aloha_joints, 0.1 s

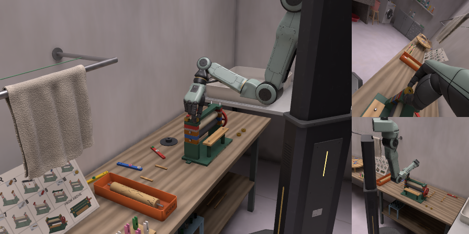R joints -36 7 103 39 -107 -81, 328 328 242, 0 0 -100, -63 77 0, 9, tips 19 36 148, 21 75 150, 8 54 76, -13 52 67. Torso joints 829. Base. Camera -1041 852 866, 88 -27 -39, -31 -95 -3
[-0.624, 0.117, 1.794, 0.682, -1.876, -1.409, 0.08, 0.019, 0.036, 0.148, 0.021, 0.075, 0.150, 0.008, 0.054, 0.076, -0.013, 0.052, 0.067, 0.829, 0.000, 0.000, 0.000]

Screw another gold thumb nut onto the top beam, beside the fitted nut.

[-0.619, 0.069, 1.848, 0.663, -1.796, -1.296, 0.00, 0.021, 0.050, 0.144, 0.023, 0.061, 0.146, 0.008, 0.054, 0.076, -0.013, 0.052, 0.067, 0.829, 0.000, 0.000, 0.000]
